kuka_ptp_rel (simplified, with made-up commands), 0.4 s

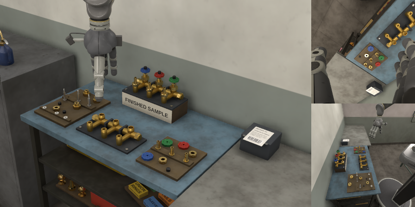R joints 38 18 46 112 -33 67 -93, 532 13 354, 0 0 -100, 0 100 0, 152, tips 0 -92 176, 30 90 178, 0 90 178, -30 90 178. Torso joints 888. Base. Camera 674 -1171 917, 2 88 -48, 100 -1 2

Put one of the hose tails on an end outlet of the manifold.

PTP_REL {A1 0.13, A2 -0.11, A3 0.03, A4 0.09, A5 0.12, A6 -0.05, A7 -0.12}
SET_base({forward 52.5, left 4.3, turn_left 9.96})
